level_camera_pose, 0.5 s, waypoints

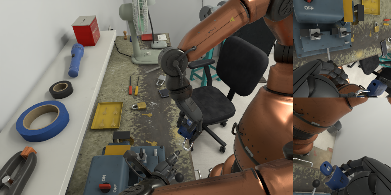R 88 463 379, -27 96 2, 77 22 -59, 38, tips 7 24 106, 21 74 107, 2 76 110, -8 34 56. L 45 474 282, 64 6 76, 27 -95 -15, 28, tips 13 -19 104, 19 -60 105, 5 -60 105, -8 -34 55. Camera 768, -4 66 75, 100 7 0
R522616345473596502577522441038t500500500i500500500m500500500r500500500 L511618320564506576527405485028t500500500i500500500m500500500r500500500

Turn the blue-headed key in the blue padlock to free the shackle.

R522616345474596502577522441024t503521494i499492500m500488499 L514619322562507578532407484028i500499500m500499500
